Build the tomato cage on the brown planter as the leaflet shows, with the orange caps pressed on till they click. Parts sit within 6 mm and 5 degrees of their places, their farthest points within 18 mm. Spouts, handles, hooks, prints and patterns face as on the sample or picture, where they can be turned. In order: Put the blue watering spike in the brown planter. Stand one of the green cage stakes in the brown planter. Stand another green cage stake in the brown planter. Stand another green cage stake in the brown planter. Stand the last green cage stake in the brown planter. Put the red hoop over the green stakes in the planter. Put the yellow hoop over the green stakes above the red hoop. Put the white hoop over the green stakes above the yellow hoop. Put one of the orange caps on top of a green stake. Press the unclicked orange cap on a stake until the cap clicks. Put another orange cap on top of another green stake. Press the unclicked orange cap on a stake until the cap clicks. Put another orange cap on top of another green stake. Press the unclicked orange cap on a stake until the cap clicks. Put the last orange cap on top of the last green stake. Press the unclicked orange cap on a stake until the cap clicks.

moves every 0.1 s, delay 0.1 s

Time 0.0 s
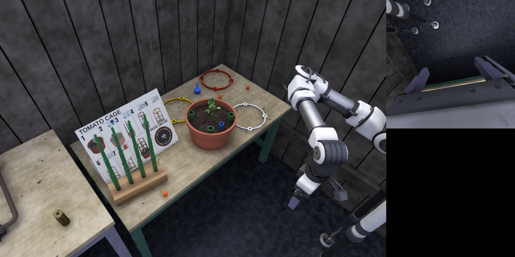C548 R587694352499600500424499435110e595645442

hold
R500497500
R500490500e500491500
R500482500e500482500
R500477500e500477500
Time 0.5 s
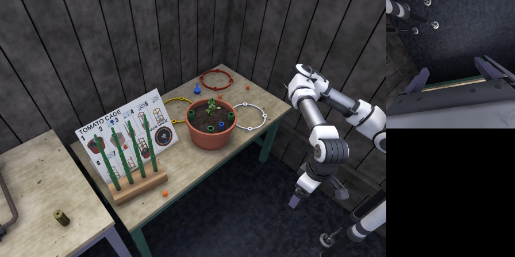C548 R586691352499600500424499435110e595644442

R500478500e500478500
R500483500e500480500
R500491500
hold
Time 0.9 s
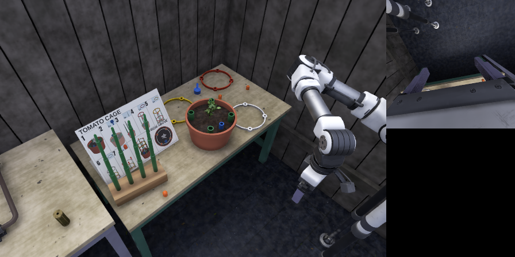C548 R586683352499600500424499435110e595634442

hold
hold
hold
hold
B504500500
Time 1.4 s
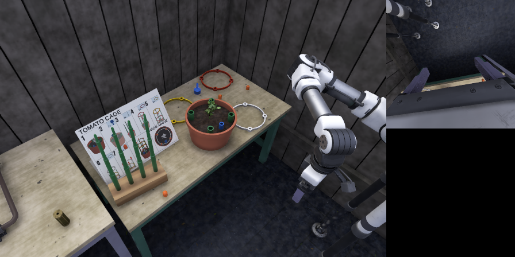C548 R586683352499600500424499435110e596634442

B512499500
B522497501
B533496501
B542495501
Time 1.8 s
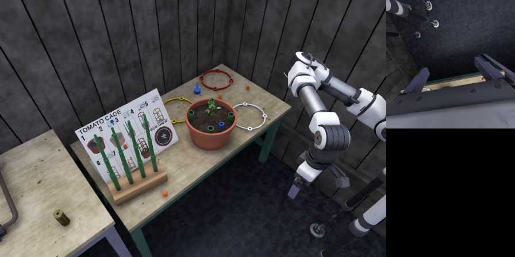C548 R583683357499600500424499435110e593634445

B550494501
B557493501
B563492501
B566492501
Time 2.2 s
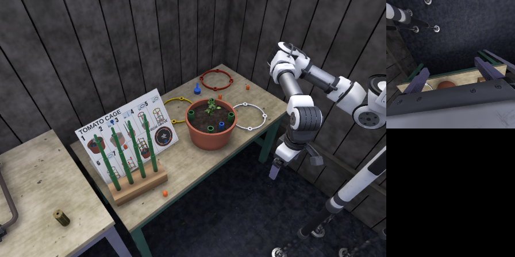C548 R571683375499600500424499435110e581634462

B569492501
B570492502
B569492502
B566492501
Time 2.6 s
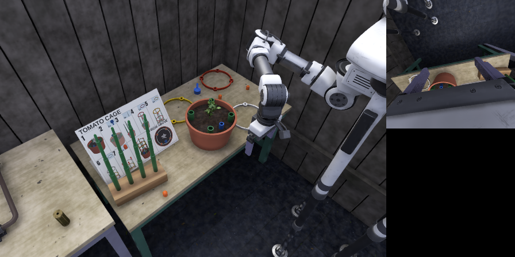C548 R554683399499600500424499434110e565634486

B562492501
B557493501
B551494501
B543495501
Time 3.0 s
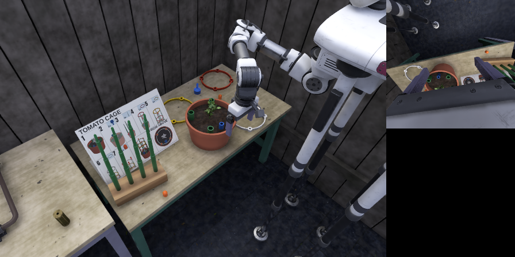C548 R540683420499600500425499434110e549634508

B534496501
B524497501
B514498500
hold
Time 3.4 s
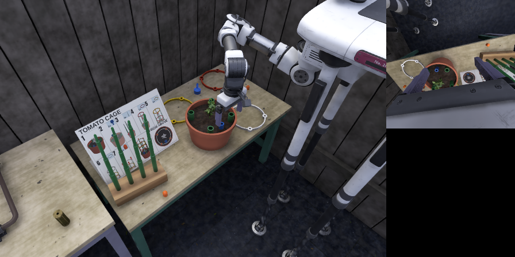C548 R532683431499600499425499434110e540634520

hold
hold
hold
hold
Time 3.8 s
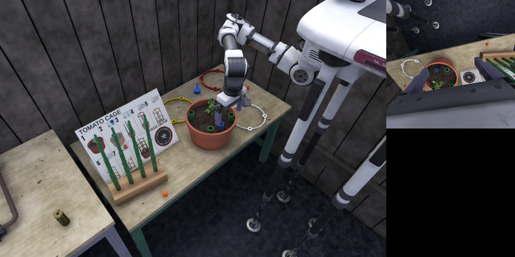C548 R532683431499600500425499434110e540634521

hold
hold
R500504509498504500460
R499509520496509500460
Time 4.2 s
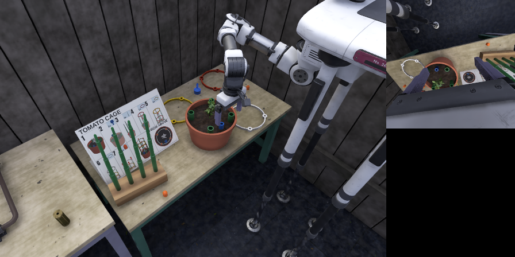C548 R532683431499600499425499434110e540634521

R498515534493515500460
R498520544491520501500
R498523551489524501461
R497524555488525500500
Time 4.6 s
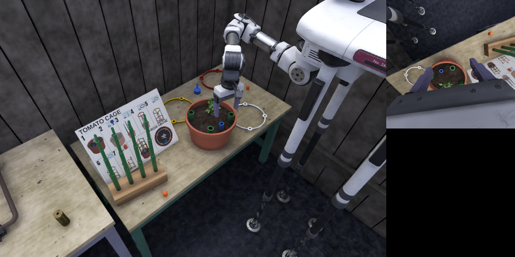C548 R531690447497599489411492455082e551641538

R496525556488526500500
R496525557488526500500
R496525557488526501500
R496524557489526501500
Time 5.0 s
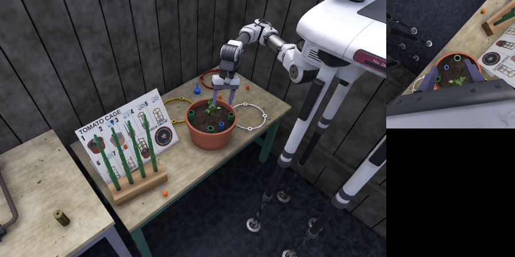C548 R529700471490596473401488493064e582657559

R496524557489526500500
R496524558488526500500
R495525558489526501500
R494526558490525502500
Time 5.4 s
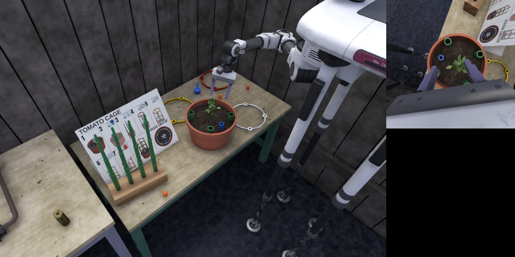C548 R528711495477590463406489532064e614673563

R493528557490526503500
R492529557490526504500
R491531557491526505500e535533478
R491532557493526507500e529533476
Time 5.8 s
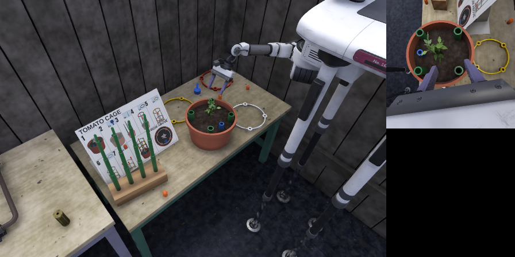C548 R525723520458582462425493566064e636686557

R490534556494526508500e524533475
R489535556494527509500e518533474
R489536556495527509500e512534473
R489537555496527510500
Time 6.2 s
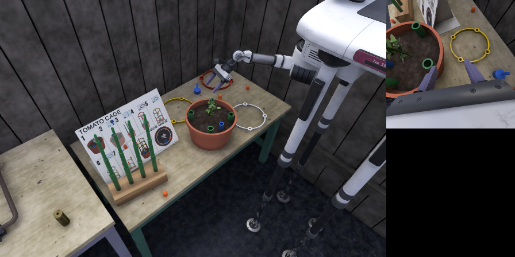C548 R520738543436573474456494590064e646700546

R489538554497526511500
R489539555498527511500
R489540555498527511500
R490539554498527511500e482536471
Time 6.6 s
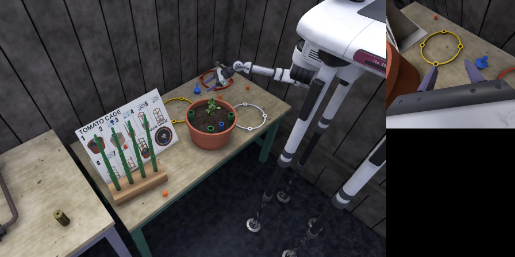C548 R516754566421561499494494600064e647714535

R491536551498525511500e477533473
R492532545499522509500
R495524533499517507500
R497516521499512505500
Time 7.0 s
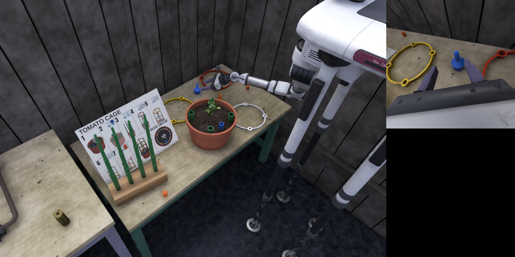C548 R513769586417550524527499596064e639727525

R498507511
R498502504
hold
hold
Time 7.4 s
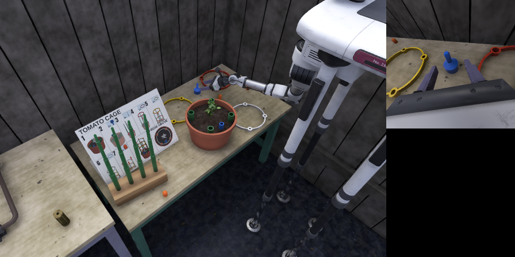C548 R512772590417547530534500594064e635730522

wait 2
R497509499501501501500
R492518499502501501500
R484523501501501501500
R479522505501501501460
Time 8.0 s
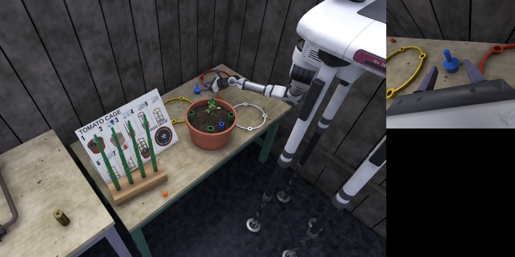C548 R510775590417546531535499594064e633731521

R480517507500501501460
R485511506500500500460
R492505504500500500460
R497501501500500500460
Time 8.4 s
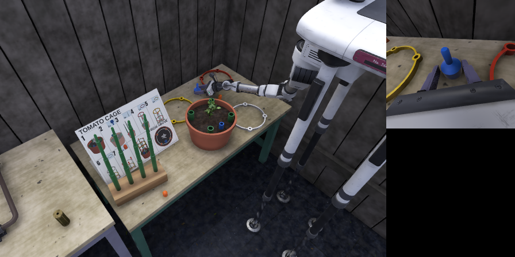C548 R503783592417545532536499593046e624729527

R500501500500500500490
R500501499500500500490
R500501499500500500490
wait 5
R500493499500500499500
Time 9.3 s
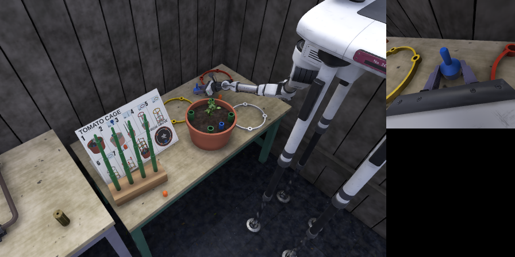C548 R502783592417545532536499593045e624729527

R501485498500499497500
R505482495498497492500
R509486491496494485500
R512493486495492477500
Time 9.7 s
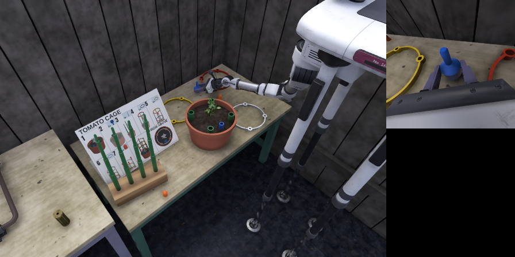C548 R503777591420552529533498594045e625730526

R515499483494491471500
R517502481493490469500
R518502481493490468500
R519502480494489468500
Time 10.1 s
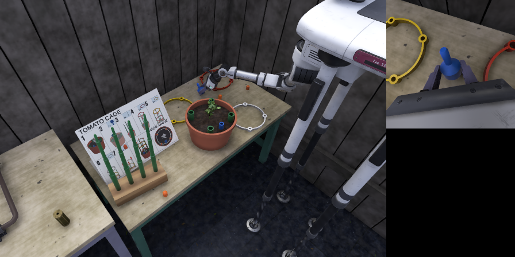C548 R510777584445582515519495598045e625722536

R519502480495489468500
R520501481496489468500
R520501482497490468500
R520500483499490468500
